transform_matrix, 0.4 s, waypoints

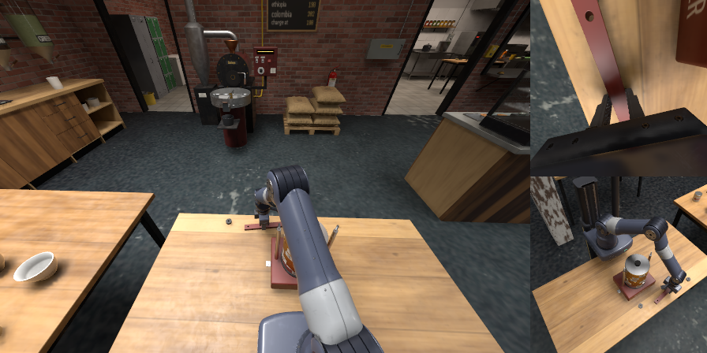R 575 182 17, 0 0 -100, -99 -13 0, 28. Base. Camera 27 157 814, 76 2 -64, 3 -100 0
matrix: 0.128 -0.992 -0.002 0.575 -0.992 -0.128 0.002 0.182 -0.002 0.001 -1.000 0.017; gripper: 0.028
base: 0.000 0.000 0.000

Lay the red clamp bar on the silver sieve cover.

matrix: 0.128 -0.992 -0.002 0.575 -0.992 -0.128 0.002 0.183 -0.003 0.002 -1.000 0.028; gripper: 0.000
